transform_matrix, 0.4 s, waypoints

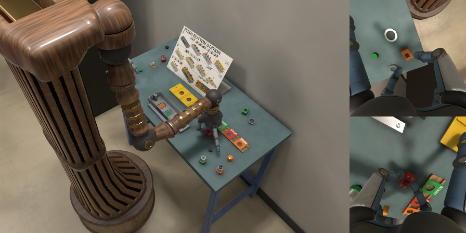R 481 -418 32, 0 0 -100, 90 -44 0, 26, tips 0 -23 178, 144 0 160, 0 22 178, -144 0 159. L 403 302 87, -1 0 -100, -96 -26 1, 52, tips 0 36 179, 146 0 157, 0 -35 179, -146 0 157. Base. Camera -374 -1039 1458, 43 45 -78, 73 -68 1
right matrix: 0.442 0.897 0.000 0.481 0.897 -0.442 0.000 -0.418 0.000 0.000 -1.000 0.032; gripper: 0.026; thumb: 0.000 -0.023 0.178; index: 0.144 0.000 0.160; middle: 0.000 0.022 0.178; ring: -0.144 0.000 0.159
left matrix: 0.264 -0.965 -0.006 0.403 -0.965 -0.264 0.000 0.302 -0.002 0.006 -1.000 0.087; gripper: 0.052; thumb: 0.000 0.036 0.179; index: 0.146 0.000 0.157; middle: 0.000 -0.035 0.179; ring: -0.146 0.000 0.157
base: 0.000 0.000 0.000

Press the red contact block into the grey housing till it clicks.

right matrix: 0.047 0.999 0.001 0.472 0.999 -0.047 0.000 -0.387 0.000 0.001 -1.000 0.075; gripper: 0.010; thumb: 0.000 -0.006 0.168; index: 0.130 0.000 0.169; middle: 0.001 -0.002 0.164; ring: -0.131 0.000 0.169
left gripper: 0.051; index: 0.146 0.000 0.158; middle: 0.000 -0.036 0.179; ring: -0.146 0.000 0.158
